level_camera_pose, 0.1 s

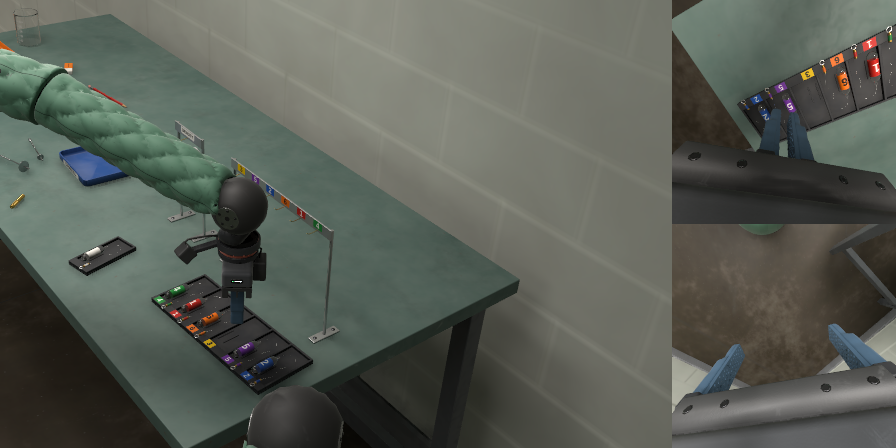R 3 785 545, 0 100 0, 1 0 100, 110. L -102 893 1106, -1 100 0, -7 0 100, 10. Camera 998, 4 54 84, 100 -7 0
R501696386500600500501500600110 L474723527499600500493500600010

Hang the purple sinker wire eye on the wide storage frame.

L476730523500600500457500590010
